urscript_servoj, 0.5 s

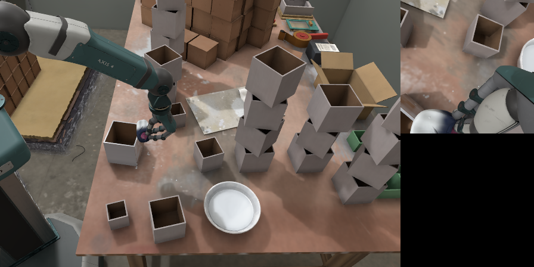R joints -71 49 80 51 28, 210 537 961, -43 -41 -80, 58 55 -60, 0, tips 11 35 124, 23 45 124, 5 49 126. Torso joints 711. Base. Camera 775 180 1709, -46 48 -74, 65 75 8
servoj([-1.2462, 0.8511, 1.4003, 0.8876, 0.4826])
rq_move(255)
set_thumb([0.011, 0.035, 0.124])
set_index([0.023, 0.045, 0.124])
set_middle([0.005, 0.049, 0.126])
set_torso([0.711])
set_base([0.000, 0.000, 0.0000])

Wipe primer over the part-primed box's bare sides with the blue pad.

servoj([-1.2157, 0.9648, 1.4699, 0.7077, 0.4674])
set_thumb([0.017, 0.053, 0.118])
set_index([0.020, 0.038, 0.121])
set_middle([0.004, 0.042, 0.122])
set_base([0.000, 0.000, 0.0002])
